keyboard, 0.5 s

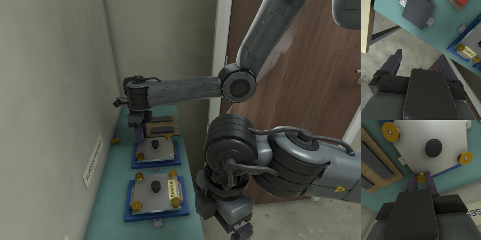R -153 466 628, 0 100 0, -20 0 -98, 25. L 70 387 223, 0 100 0, -47 0 88, 94. Base. Camera 517, 0 53 85, 100 1 0

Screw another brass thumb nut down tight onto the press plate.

R> e19 z15
